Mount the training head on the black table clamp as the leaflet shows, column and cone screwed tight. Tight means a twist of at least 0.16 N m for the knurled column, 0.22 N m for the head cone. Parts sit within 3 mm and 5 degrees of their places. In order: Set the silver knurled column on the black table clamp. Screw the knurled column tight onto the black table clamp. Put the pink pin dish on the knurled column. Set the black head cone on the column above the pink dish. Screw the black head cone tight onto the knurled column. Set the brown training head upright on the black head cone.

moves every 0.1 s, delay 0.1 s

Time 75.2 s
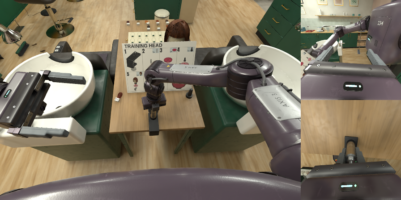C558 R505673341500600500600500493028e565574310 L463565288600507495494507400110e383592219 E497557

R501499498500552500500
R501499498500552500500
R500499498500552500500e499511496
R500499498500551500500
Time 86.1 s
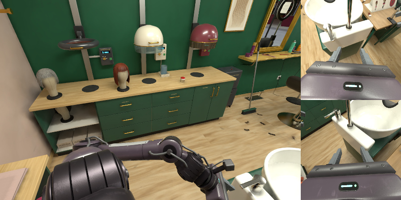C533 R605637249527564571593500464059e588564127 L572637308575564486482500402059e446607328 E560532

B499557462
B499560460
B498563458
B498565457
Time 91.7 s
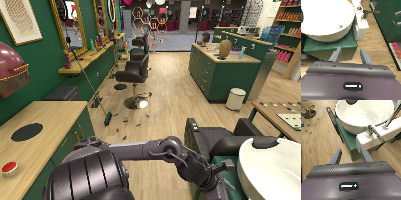C533 R605637249527564571593500464059e585564129 L572637308575564486482500402059e446607331 E560532

B506512499
B507515498
B508518498
B510520498
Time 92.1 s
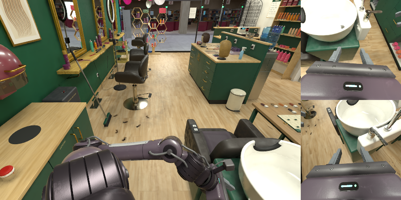C533 R605637249527565571593500464059e585564128 L572637308575564486482500402059e446607330 E560532

B512523498
B513526498
B514529497
B515532497
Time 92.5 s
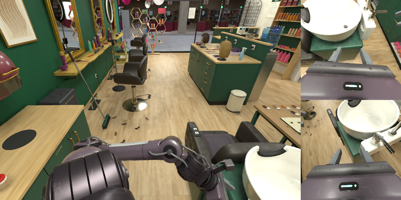C533 R605637249527564571593500464059e585564129 L572637308575564486482500402059e446607331 E560532

B517535497
B518538496
B519541496
B521543496
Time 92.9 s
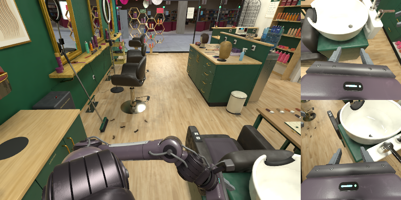C533 R605637249527564571593500464059e585564128 L572637308575564486482500402059e446607331 E560532

B522545496
B523547495
B524550495
B525552495
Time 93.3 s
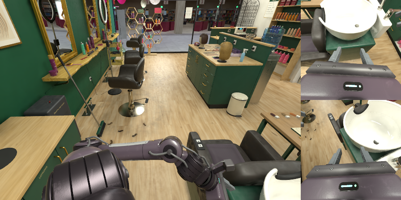C533 R605637249527564571593500464059e585564128 L572637308575564486482500402059e446607331 E560532

B526554495
B527556495
B528557495
B529559494
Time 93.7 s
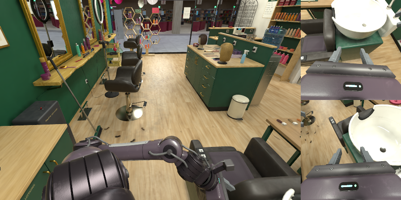C533 R605637249527565571593500464059e586564125 L572637308575564486482500402059e446607327 E560532

B530560494
B530562494
B530563494
B531564494
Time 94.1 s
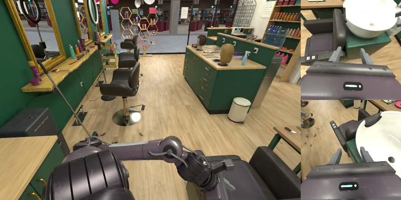C533 R605637249527565571593500464059e585564124 L572637308575564486482500402059e446607326 E560532

B532565494
B532566494
B532567493
B533567493
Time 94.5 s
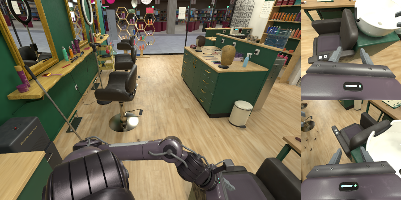C533 R605637249527565571593500464059e586564124 L572637308575564486482500402059e446606326 E560532

B533567494
B533567494
B533567493
B533567493
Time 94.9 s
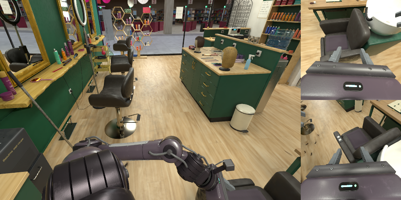C533 R605637249527565571593500464059e585564128 L572637308575564486482500402059e446607330 E560532

B532567494
B532567494
B532566494
B532565494
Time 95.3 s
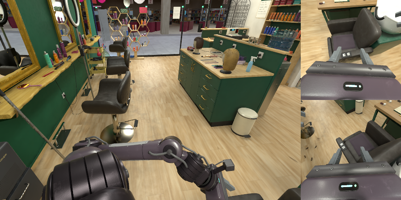C533 R605637249527565571593500464059e586564124 L572637308575564486482500402059e446606326 E560532

B531564494
B531563494
B530562494
B529560494
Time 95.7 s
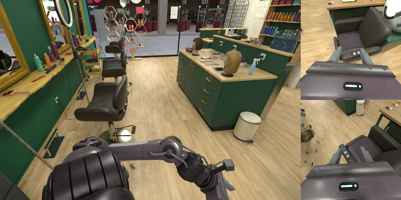C533 R605637249527565571593500464059e585564124 L572637308575564486482500402059e446606326 E560532

B529559494
B528558494
B527556494
B526554495
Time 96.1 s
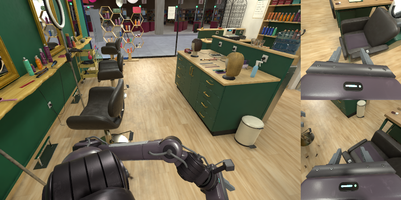C533 R605637249527565571593500464059e585564124 L572637308575564486482500402059e446606326 E560532

B525552495
B524550495
B524547496
B522545496
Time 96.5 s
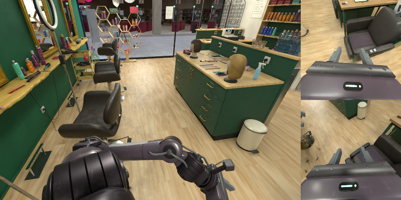C533 R605637249527565571593500464059e585564127 L572637308575564486482500402059e446606330 E560532

B521543496
B520541496
B518538496
B517535496
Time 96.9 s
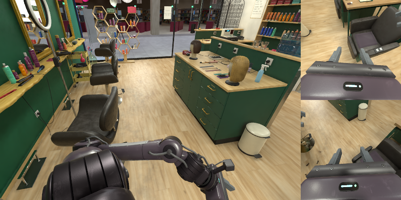C533 R605637249527565571593500464059e585564127 L572637307575564486482500402059e446606330 E560532

B516532497
B514530498
B513527498
B512524497
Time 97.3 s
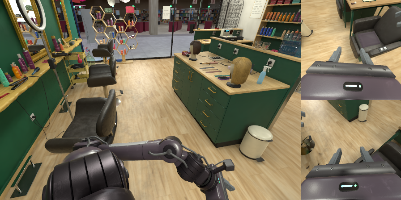C533 R605637249527565571593500464059e585564127 L572637308575564486482500402059e446606330 E560532

B510521498
B508518498
B507514499
B506511499
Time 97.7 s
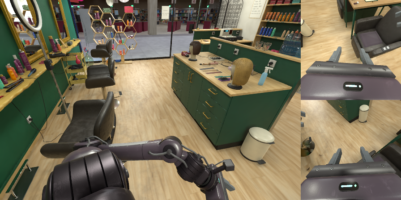C533 R605637249527565571593500464059e585564127 L572637307575564486482500402059e446606329 E560532

B504508499
B502505499
B501502500
B502503498
